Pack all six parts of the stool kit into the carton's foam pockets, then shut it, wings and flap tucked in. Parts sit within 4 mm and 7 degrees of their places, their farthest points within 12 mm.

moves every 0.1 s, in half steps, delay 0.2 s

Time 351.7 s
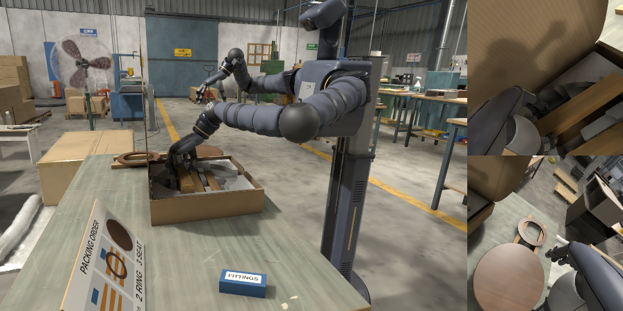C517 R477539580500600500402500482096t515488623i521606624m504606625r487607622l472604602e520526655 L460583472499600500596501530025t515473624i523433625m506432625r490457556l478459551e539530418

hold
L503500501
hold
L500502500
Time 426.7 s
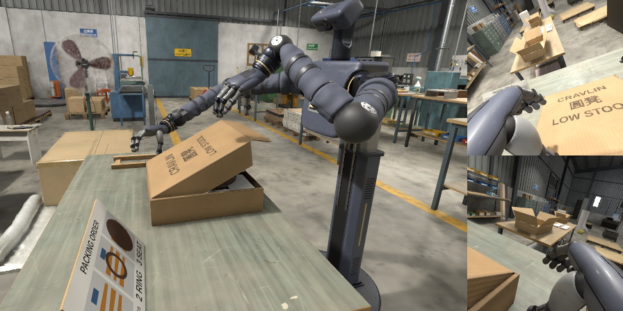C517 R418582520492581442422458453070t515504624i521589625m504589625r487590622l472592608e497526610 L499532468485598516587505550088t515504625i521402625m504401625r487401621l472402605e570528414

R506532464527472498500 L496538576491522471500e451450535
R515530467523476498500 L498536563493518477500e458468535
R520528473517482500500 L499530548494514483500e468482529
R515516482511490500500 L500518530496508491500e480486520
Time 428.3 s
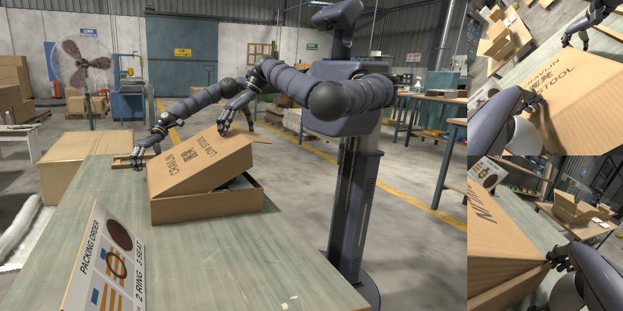C517 R423594510507593464440475424070t515504624i521589625m504589625r487590622l472592608e494524584 L504552490504600502595495530088t514505624i521402625m504401625r487401621l472402605e556519423

L497522499491500527500
L493520498491500522500
L488520496492500520500t501496501
L485522495496500517500t501494501
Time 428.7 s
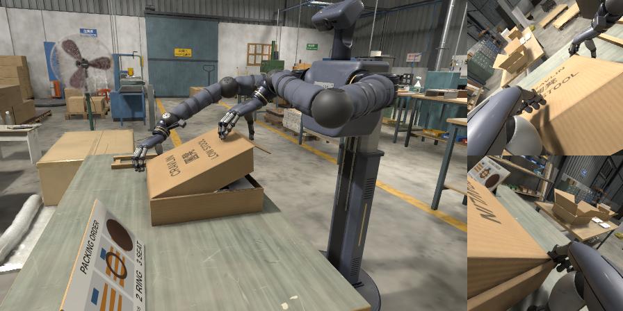C517 R424594510506593464440475424070t515504624i521589625m504589625r487590622l472592608e494524585 L503556490487599496594513530092t515508624i521402625m504401625r487401621l472402605e558522422

L483522494496500512500t501492501
L480520492497500510500t501490502
L478520491496498508500t501489502e500504500
L478520491498498505500t501488502
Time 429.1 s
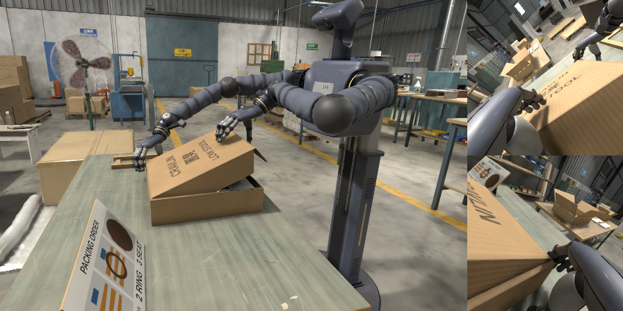C517 R424594510506593464440475424070t515504624i521589625m504589625r487590622l472592608e494524585 L500560489477597493593524529094t515510623i521402625m504401625r487401621l472402605e559525422

L478520493t501487502
L480520492t501488502
L483520494499500503500t502489502
L487518494t502489502
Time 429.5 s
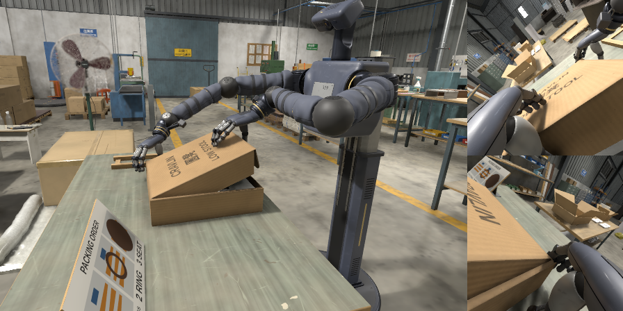C517 R424594510506593464440475424070t515504624i521589625m504589625r487590622l472592608e494524585 L497564488475596492592527529090t515507623i521402625m504401625r487401621l472402605e559526422

R500502500 L490512495
L492506496501498502500t501490502
Lt501490502
hold
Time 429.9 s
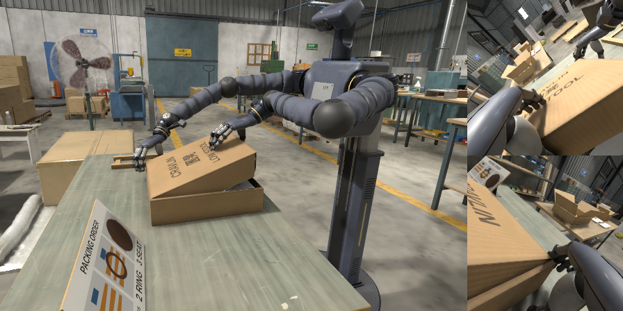C517 R425594510507593464440475424070t515504624i521589625m504589625r487590622l472592608e494524585 L495567487474596492592527529088t515505624i521402625m504401625r487401621l472402605e559528422

hold
Lt502491502
R497502499
hold
R497502499
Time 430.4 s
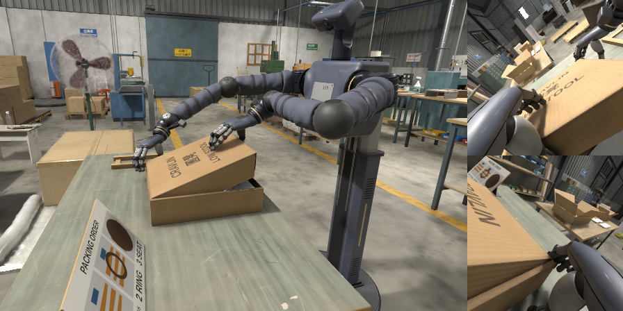C517 R425594510506593464440475424070t515504624i521589625m504589625r487590622l472592608e494524585 L495567487474596492592528529087t515504625i521402625m504401625r487401621l472402605e559528422

R497502499 Lt502492501
hold
hold
L503512501498500505500
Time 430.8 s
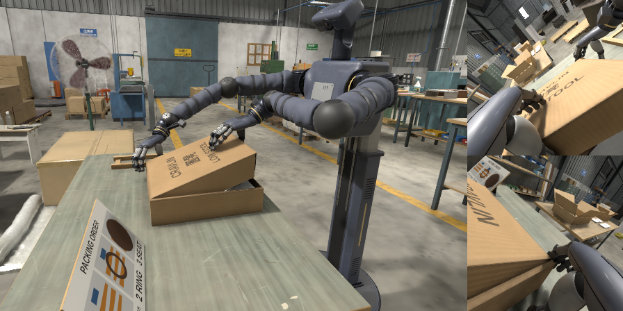C517 R424594510507593464440475424070t515504624i521589625m504589625r487590622l472592608e494524585 L495567487474596492592528529087t515504625i521402625m504401625r487401621l472402605e559528422

L510524503497500510500
L510528503497500510500t502493501
L510526503498498507500t502494501
L510522503499498503500m501502500
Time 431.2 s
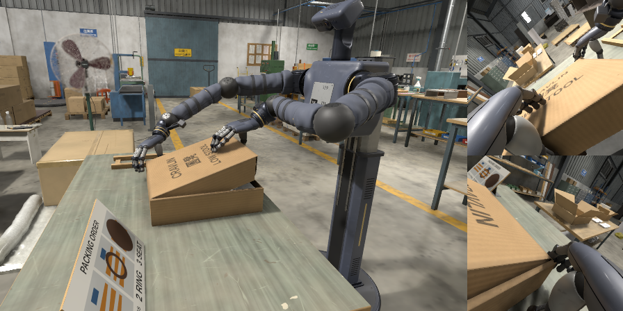C517 R424594510507593464440475424070t515504624i521589625m504589625r487590622l472592608e494524585 L497570488469595491590532528087t515503625i521401625m504400625r487401621l472402605e560531422

L508520504t502495501i499502501
L507518502500500496500i499503501m500504500
L508516504502500493500t502495501i499505501m500506500
L507516502503500490500t500496501m500503501r500503500l500502501e500498500
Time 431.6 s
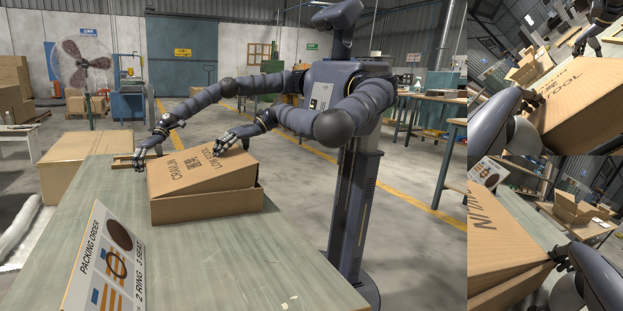C517 R424594510507593464440475424070t515504624i521589625m504589625r487590622l472592608e494524585 L499574488468594490590533529091t516504625i521398625m504397625r487401621l472402605e560534422

L505514502503500490500t499493501r500504500l500503501e498496501
L504510500504500492500t499492501i500506502m500503501
hold
hold
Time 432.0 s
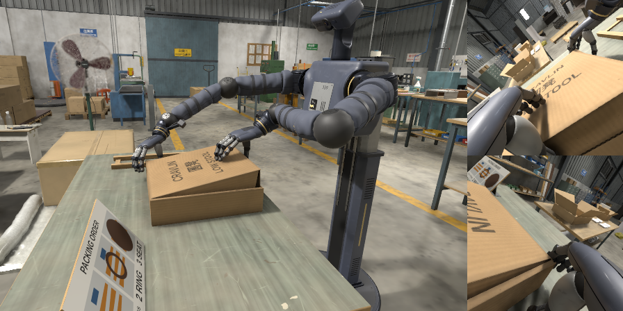C517 R424594510507593464440475424070t515504624i521589625m504589625r487590622l472592608e494524585 L500577489473596492592528529088t516502625i521400625m504397625r487404621l472405607e560534422

hold
L507498502504500488500
L515496505506500476500
L517500506507500478500
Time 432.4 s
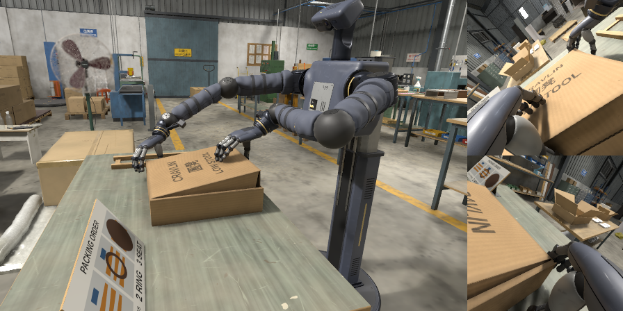C517 R424594510507593464440475424070t515504624i521589625m504589625r487590622l472592608e494524585 L501577489476597493592525529085t515499625i521400626m504398625r487405621l472405606e561534422

L517510504504500483500t500508499i500501500m500503500r500496500l500497499
L512518504503500486500m500504500
L507516502503500490500i500500499
L503508501t500502499m500504500
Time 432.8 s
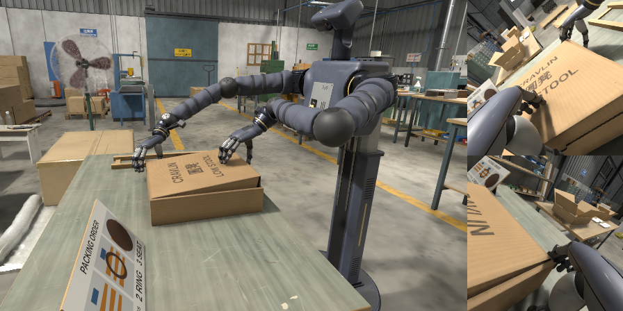C517 R424594510507593464440475424070t515504624i521589625m504589625r487590622l472592608e494524585 L505578490489599497595511530087t515502625i521402626m504399625r487402621l472402606e560533422

Lm500504500
L500500500500500500500m500505500
hold
Lm500505501
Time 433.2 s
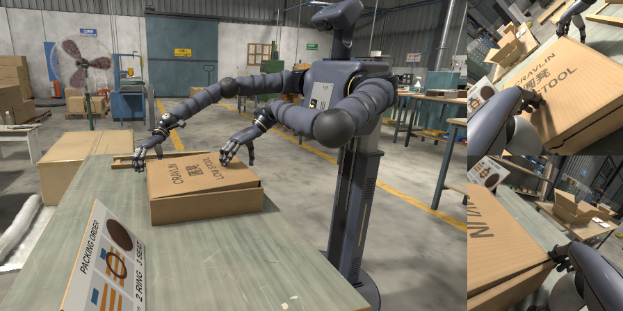C517 R424594510507593464440475424070t515504624i521589625m504589625r487590622l472592608e494524585 L505579490490600497595510530087t515504624i521402625m504402625r487401621l472402605e560534422

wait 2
L501514497500500496500
L501526497502498493500
L501526497504498492500
L501518497
L499512498502500495500m500502500
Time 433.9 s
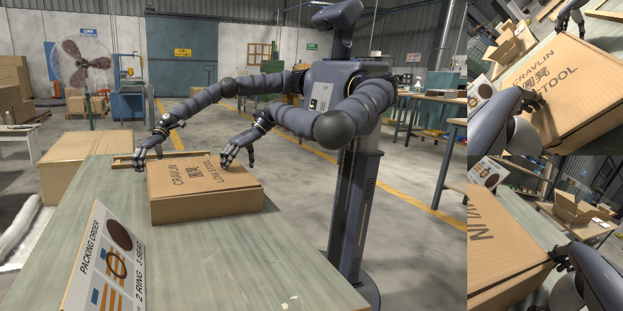C517 R424594510507593464440475424070t515504624i521589625m504589625r487590622l472592608e494524585 L505583490494600498595506531087t515504624i521402625m504403625r487401621l472402605e561536422

L500508500
L500508500500500496500m500501501
Lm500500501
hold
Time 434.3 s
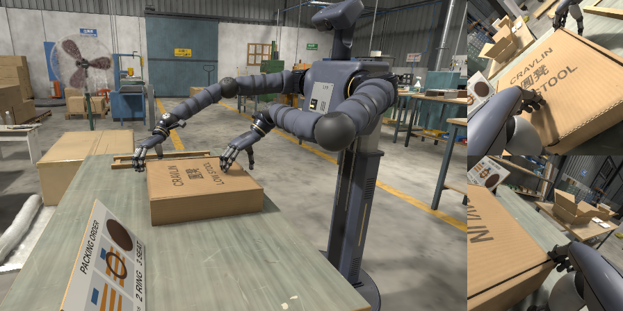C517 R424594510506593464440475424070t515504624i521589625m504589625r487590622l472592608e494524585 L505584490495600499595505531087t515504624i521402625m504403625r487401621l472402605e561536422

hold
R495484504 L502486499
R489464511 L503462497m500499501
R491440522 L505436485e505462485
R498426535e499446548 L515426471m500499500e518454474
